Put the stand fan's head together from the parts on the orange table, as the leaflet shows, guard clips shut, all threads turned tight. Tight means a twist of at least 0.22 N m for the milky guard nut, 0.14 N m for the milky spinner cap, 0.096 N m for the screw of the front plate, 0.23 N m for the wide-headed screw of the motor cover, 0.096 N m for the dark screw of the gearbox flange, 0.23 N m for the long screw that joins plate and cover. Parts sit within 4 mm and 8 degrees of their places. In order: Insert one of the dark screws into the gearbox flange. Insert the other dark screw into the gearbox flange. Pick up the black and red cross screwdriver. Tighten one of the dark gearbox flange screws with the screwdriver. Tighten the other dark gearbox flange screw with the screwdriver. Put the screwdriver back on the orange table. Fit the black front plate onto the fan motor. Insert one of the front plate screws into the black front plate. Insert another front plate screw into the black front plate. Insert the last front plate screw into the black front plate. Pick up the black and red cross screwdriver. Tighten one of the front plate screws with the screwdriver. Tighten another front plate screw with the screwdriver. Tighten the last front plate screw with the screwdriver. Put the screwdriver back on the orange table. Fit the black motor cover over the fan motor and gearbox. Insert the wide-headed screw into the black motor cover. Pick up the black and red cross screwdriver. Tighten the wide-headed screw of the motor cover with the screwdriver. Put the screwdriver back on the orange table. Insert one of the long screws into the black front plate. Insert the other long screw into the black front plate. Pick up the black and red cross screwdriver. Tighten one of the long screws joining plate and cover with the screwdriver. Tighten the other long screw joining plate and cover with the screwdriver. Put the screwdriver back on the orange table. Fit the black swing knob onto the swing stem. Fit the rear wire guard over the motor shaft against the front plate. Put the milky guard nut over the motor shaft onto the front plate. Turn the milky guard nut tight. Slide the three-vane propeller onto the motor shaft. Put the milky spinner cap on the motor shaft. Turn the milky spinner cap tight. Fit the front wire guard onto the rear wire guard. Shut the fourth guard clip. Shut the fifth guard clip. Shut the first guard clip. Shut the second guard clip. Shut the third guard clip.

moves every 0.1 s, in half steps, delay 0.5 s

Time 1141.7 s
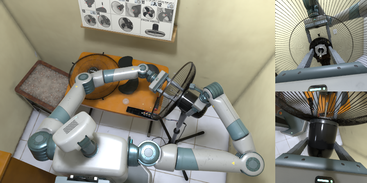C564 R565823381486598513563499578108e607779297 L548819395578501437437504422066e413813415

L498496496500500500497
hold
L499496497500500500497
L498498499
L498498499500500500497
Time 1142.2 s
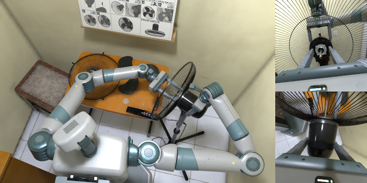C564 R565823381486598513563499578108e607779297 L548819395578501437437500422066e413813415

hold
L498498496501500498497
hold
L498498496500500500497
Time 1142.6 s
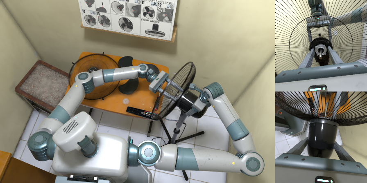C564 R565823381486598513563499578108e607779297 L548819395578501437437500422060e413813415

hold
L497496498500500500497
hold
L497496498500500500497
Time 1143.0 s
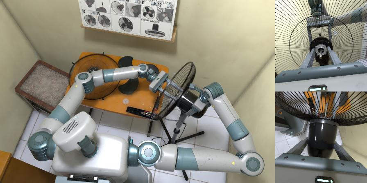C564 R565823381486598513563499578108e607779297 L548819395578501437437501422054e413813415

hold
L497496498500500500497
hold
hold
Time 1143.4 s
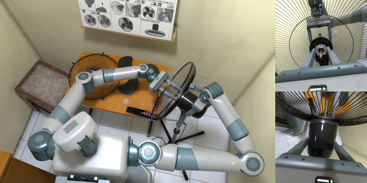C564 R565823381486598513563499578108e607779297 L549819395578502438438500422049e413813415

hold
hold
L495496497
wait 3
L495496497533502473500
L495496497565502449500
L495496497589502428500
L495496497599502420500
L495496497604502416500
L495496497605504415500
L495496497605504415500
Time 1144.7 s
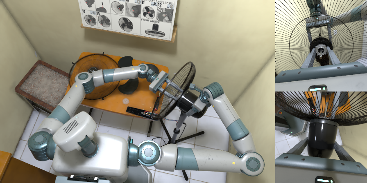C564 R565823381486598513563499578108e607779298 L549819395578502438438516423049e413814415

L495496497605504415500
L495496497605502415500
L495496497605502415500
L495496497605502415500
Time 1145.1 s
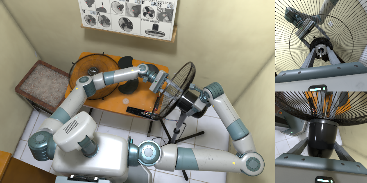C564 R565823381486598513563499578108e607779298 L549819395578502437458576450049e414821412

L495496497600502419500
L495498497575502441500
L495498497544502464500
hold
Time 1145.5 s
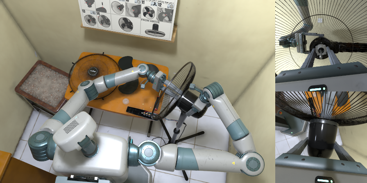C564 R565823381486598513563499578108e607779298 L549819395578502437499600502049e416827408

hold
hold
hold
L495498497537500471500
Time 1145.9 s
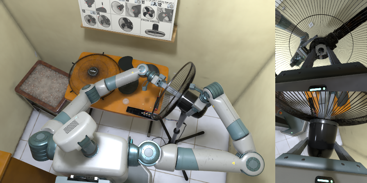C564 R565823381486598513563499578108e607779298 L549819395578502437533584543049e418831405

L495498497571502443500
L495498497600502419500
L495498497613502410500
L495498497617502408500
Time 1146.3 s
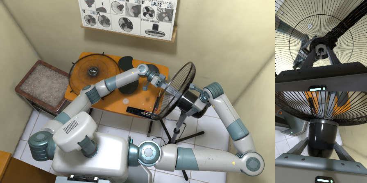C564 R565823381486598513563499578108e607779298 L549819395578502437535582545049e418831405

L497498498612502412500
L497498498583502434500
hold
hold
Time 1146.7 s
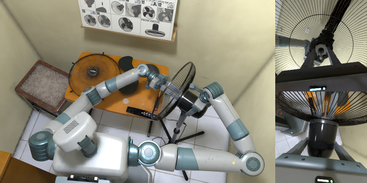C564 R565823381486598513563499578108e607779298 L549819395578502437557539572049e420834402

hold
hold
hold
L497498498529500476500
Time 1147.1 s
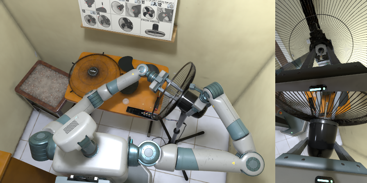C564 R565823381486598513563499578108e607779298 L549819394578502437562478575049e422837399

L497498498557500453500
L497498498581500435500
L497498498589500428500
L497498498592500425500
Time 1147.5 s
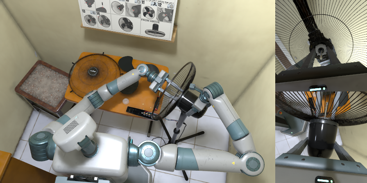C564 R565823381486598513563499578108e607779298 L549819394577502437562474574049e422837399

L497498498594502424500
L497498498594502424500
L497498498589502428500
L497498498566500447500
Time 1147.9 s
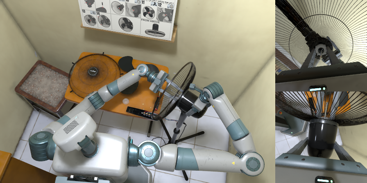C564 R565823381486598513563499578108e607779298 L549819394578502437549434558049e424839397

hold
hold
hold
L497496498501500498500
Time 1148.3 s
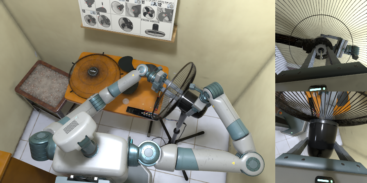C564 R565823381486598513563499578108e607779298 L549819394578502437515402515049e426841395

hold
hold
L497496498500500500517
hold
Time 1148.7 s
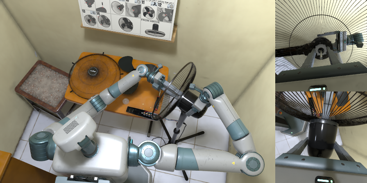C564 R565823381486598513563499578108e607779298 L549819394578502438501400498049e426842394

hold
hold
hold
hold
hold
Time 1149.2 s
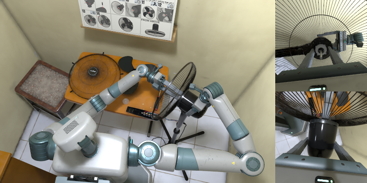C564 R565823381486598513563499578108e607779298 L549819394578502437501400498066e426842394

hold
L499500497
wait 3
L497498498465500525500
L497498498431498554500
L497496498403498576500
L497496498393498584500
L498496499388498588500
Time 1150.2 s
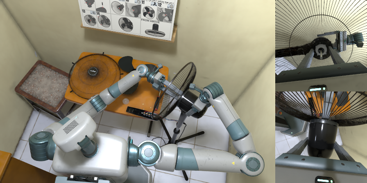C564 R565823381486598513563499578108e607779298 L549819394578502437501400498066e426842394

L498498499387498590500
L498498499387498590500
L497498498387498590500
L497498498387498590500
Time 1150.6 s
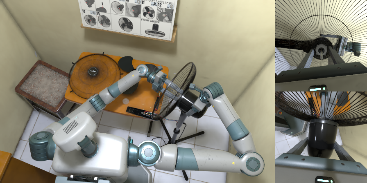C564 R565823381486598513563499578108e607779298 L549819394578502437528410532066e424840396

L497498498387498590500
L497498498388498588500
L497496498388498588500
L497498498387498590500
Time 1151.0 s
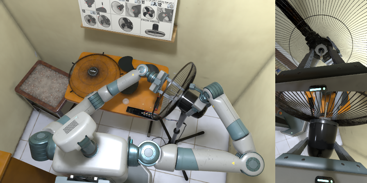C564 R565823381486598513563499578108e607779298 L549819394578502437560466573066e422837399

L498498499387498590500
L498498499387498590500
L499498497393498584500
L497498498421498562500
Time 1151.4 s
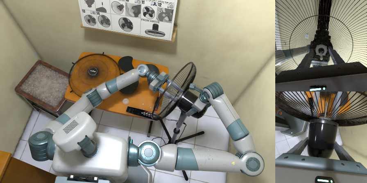C564 R565823381486598513563499578108e607779298 L549819394578502437557542571066e420834403

hold
L498496496481500516500
hold
hold
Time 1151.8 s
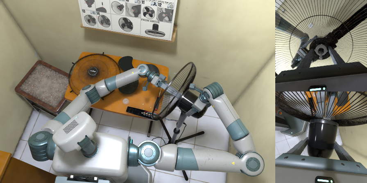C564 R565823381486598513563499578108e607779297 L549819395578501437521594528066e418829407

L497498498
L497498498500500500495
hold
L497498498500500500495
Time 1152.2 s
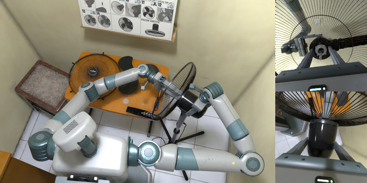C564 R565823381486598513563499578108e607779297 L549819394578501437500600501066e417827408

hold
L498498496501500498495
hold
L499498497501500498495
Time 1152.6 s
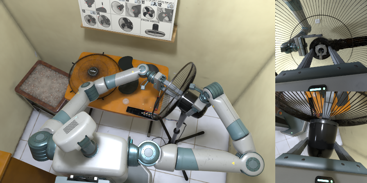C564 R565823381486598513563499578108e607779297 L549819394577501437499600501061e417827408

hold
hold
L498498496500500500495
hold
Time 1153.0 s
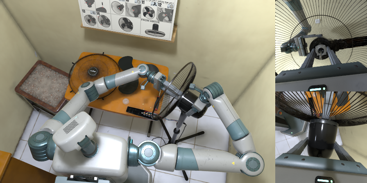C564 R565823381486598513563499578108e607779297 L549819394578501437499600501051e417827408

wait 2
L498498496536500473500
L499498497571500443500
L499498497601502421500
L499498497612502412500
L499498497617502408500
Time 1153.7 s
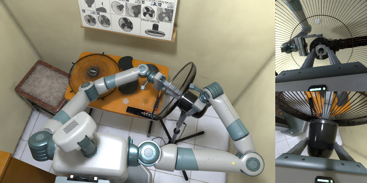C564 R565823381486598513563499578108e607779297 L549819394578501437500600501049e417827408

L499498497612500412500
L499498497583500434500
hold
hold
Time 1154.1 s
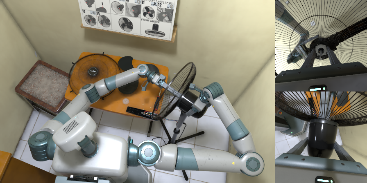C564 R565823381486598513563499578108e607779297 L549819394577501437533585542049e418831405

hold
hold
hold
L499496497534500472500
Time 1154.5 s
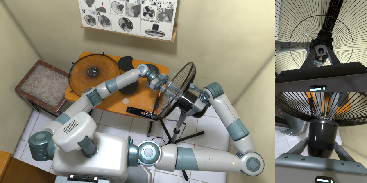C564 R565823381486598513563499578108e607779297 L549819394577502437558538572049e421834402

L499496497562500449500
L499496497561500451500
hold
L498496496518498486500
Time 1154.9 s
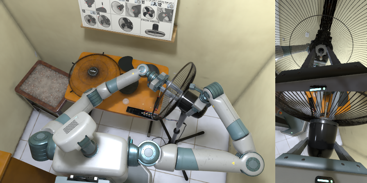C564 R565823381486598513563499578108e607779297 L549819394577502437559534573049e421835402

hold
hold
hold
L498496496534500472500
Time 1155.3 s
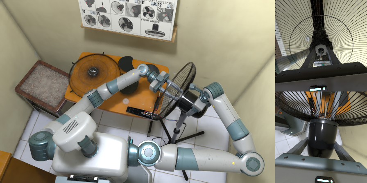C564 R565823381486598513563499578108e607779297 L549819394577502436564499577049e422836400

L498496496562500449500
L498496496562500449500
hold
hold
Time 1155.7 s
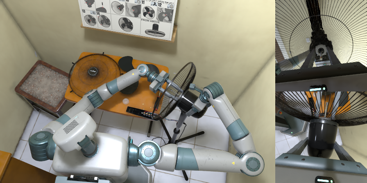C564 R565823382486598513562499578108e607779297 L549819394577502437563497577049e422836400

hold
L498498496504502498505
hold
hold
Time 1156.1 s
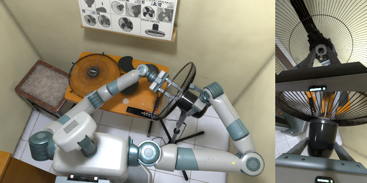C564 R565823381486598513563499578108e607779297 L549819394578502437558461571049e423838399

hold
hold
L498498496516500486504
L498498496530500474500
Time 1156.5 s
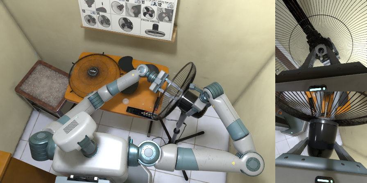C564 R565823381486598513563499578108e607779297 L549819394578502437558459571048e423838398

L498498496530500474500
hold
L498498496513500491500
hold
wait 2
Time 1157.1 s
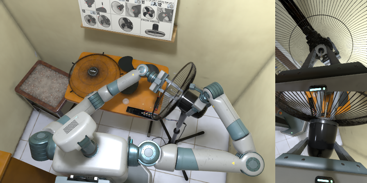C564 R565823381486598513563499578108e607779297 L549819394578502437555450567048e423839398

R497496498502500501520 L498498496508500495520
hold
L498498499505500496500
R498498499 L498498499
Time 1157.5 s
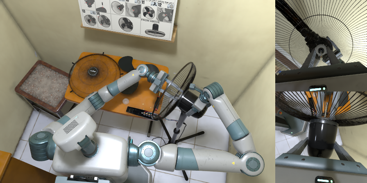C564 R565823381486598513563499578108e607779297 L549819394578502437553445564047e423839398

hold
hold
hold
L462496526
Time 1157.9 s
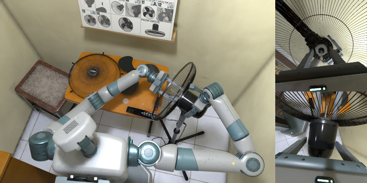C564 R565823381485598514563499578128e607779297 L549819394578502437552443563067e424839398

L428496554
L396496579
L392496583
L418496560
hold
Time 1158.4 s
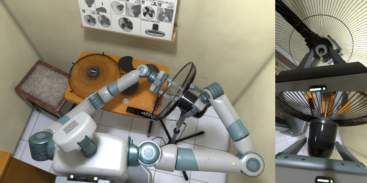C564 R565823381485598514563499578128e607779297 L549819394578502437552442563067e423839398

L480496509
hold
hold
hold
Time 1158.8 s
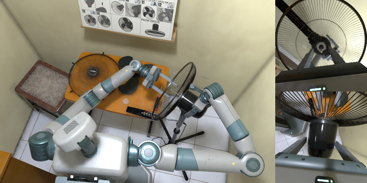C564 R565823382485598514563499578128e607779297 L535819406578502438552442563067e412839403

hold
L498498499
R499494497 L498494499
R499482497e501488506 L498482499e506480499
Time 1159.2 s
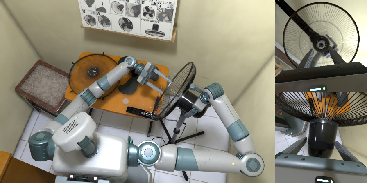C564 R565823381485598514563499578128e607779297 L531819408578502437552442563067e411839403

R498464499e501470506 L498464499e506464499
R497446498e500454507 L498446496e504448500
R497432498e500444507 L498432496e505438503
R497430498e500440507 L498430496e503436502
R498432499e501438506 L498432499e503436502
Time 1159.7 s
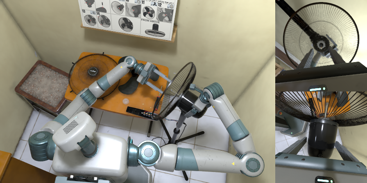C564 R565823381485598514563499578128e607779297 L531819409578502437552442563067e411838403

R498438499e500442504 L498438499e504438500
R499440497e501442503 L497440498e504440500
R498440499e501442503 L498442496e504440500
R498448496e500442500 L498448496e504444498
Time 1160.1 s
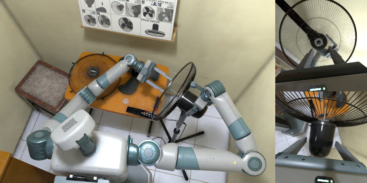C564 R565815381485598514563499578128e607772297 L531810409578502437552442563067e411829404

R497462498e500452500 L497462498e505454496
hold
hold
hold
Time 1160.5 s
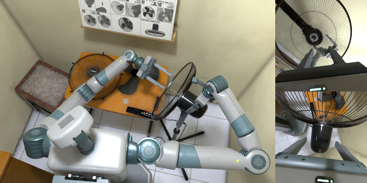C564 R565805382485598514563499578128e607762298 L531801409578502437552442563067e411820404

hold
hold
hold
R496450500504500498492 L445498508478502510500
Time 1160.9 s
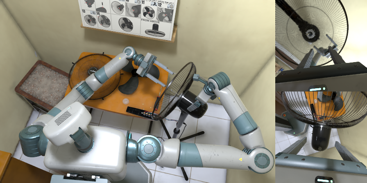C564 R565799381485598514563499578128e607757297 L531795409578502437552442563067e411815403

R492402505508498495483 L394500519454504521503
R485364512511496490500 L348500528436506531500
R473354521512494489493 L330500531429508534500
R452364536511492486500 L326500530427510534500
R432382549511492486493 L326500530426512536500
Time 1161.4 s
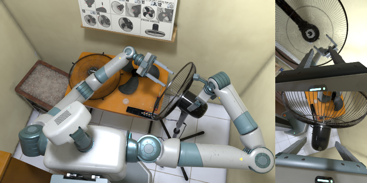C564 R565799381485598514563499578128e607756297 L531795409578502437552442563067e410815403

R410402564511490486500 L326498530426512536500
R396418572510490485495e470426651 L324496532426512536500
R384432576510490485500 L326498530423512537500
R379444577508490484495 L326496530423514537503
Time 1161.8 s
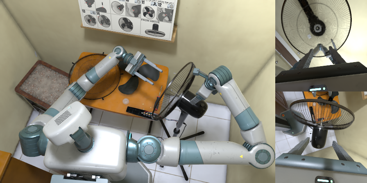C564 R563780384489598519561491579104e608752308 L509795413577494436561474575070e391821403

R372460576506490483500e434416647 L327496529420514537500
R370474577504488482497e421406637 L327496529420514537500
R367488573504488482500e411400624 L327496529418514536500
R367498570502488482497e404410619 L327494529419514535500
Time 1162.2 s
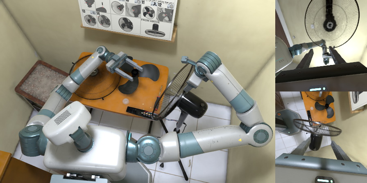C564 R550765394496597524556482581092e604741331 L482796419576483437565518573070e370824401

R366506567502488482500e393420619 L327494529418514534500
R365510569500488481496e382420613 L328492530416514532500
R365514569500488481500e371426608 L328492530415514530500
R365514569500488481500e363440606 L328492530415514527500e386454448
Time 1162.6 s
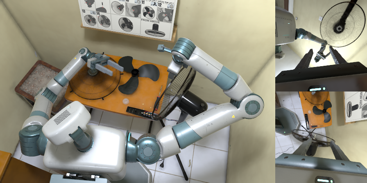C564 R528758409505596527548474584084e593726353 L452796425577471443560564548073e349823396

R368518568500488481500e359460605 L329492528414514524500
R371526568499488483495e355478603 L329490528414512521500
R378540570497488482500e355494596 L329490528415512520500
R385554572494488482500e357500585 L338490526418510517500
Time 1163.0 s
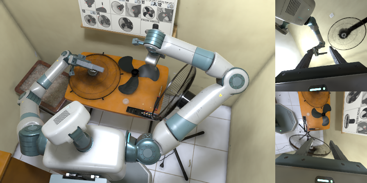C564 R509760418512596527540470587077e575713372 L428795429579463451549586514073e328818388

R396572572494486482500e362514577 L382492519439506511500
R407588569493486481500e370530572 L434494508
R423602567492486483500e384550569
R438616565491488485500e394566564
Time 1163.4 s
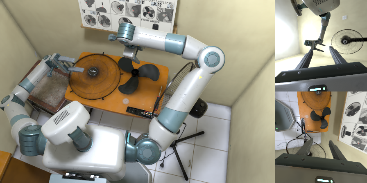C564 R489763430521594527532468589072e552707388 L401794435582454466536588469073e311810379

R449624563490488486500
R458630559488488485500
R464632558487488487500
R470636556487488487500
